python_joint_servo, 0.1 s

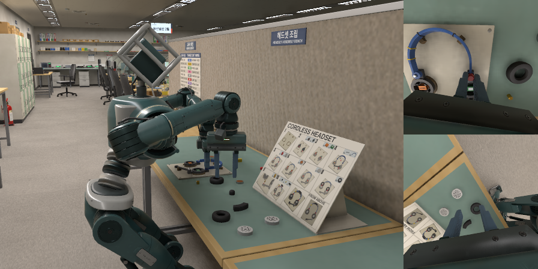R joints 77 120 -55 130 -69 104 -56, 198 -452 182, 0 0 -100, -94 35 0, 39. L joints 101 34 -105 127 -88 77 80, 327 90 43, 0 -1 -100, -20 -98 1, 14. Torso joints 272. Base. Camera -196 -1419 517, 31 93 -21, 95 -31 0
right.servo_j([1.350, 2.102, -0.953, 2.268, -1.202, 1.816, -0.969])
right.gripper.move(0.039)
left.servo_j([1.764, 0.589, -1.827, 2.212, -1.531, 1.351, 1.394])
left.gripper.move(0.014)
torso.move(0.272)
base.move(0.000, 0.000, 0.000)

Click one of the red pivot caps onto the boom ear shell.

left.servo_j([1.766, 0.589, -1.825, 2.212, -1.526, 1.353, 1.393])
left.gripper.move(0.007)
